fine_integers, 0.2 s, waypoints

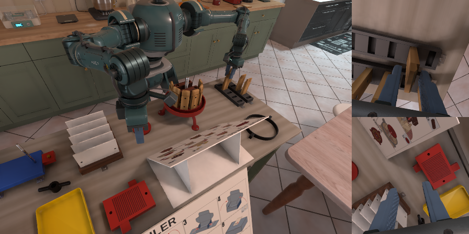R 550 -429 287, 0 0 -100, 89 -45 0, 36. L 353 278 124, 0 1 -100, -99 13 0, 27. Base. Camera 845 -563 677, -52 47 -71, 62 78 6
54956,-42938,28653,26747,16457,-54,3636,35272,27819,12401,-20678,23577,47,2681,0,0,0

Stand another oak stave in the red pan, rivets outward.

54949,-42959,28657,26748,16457,-54,3636,35286,27827,12383,-20678,23576,49,0,-8,-21,0
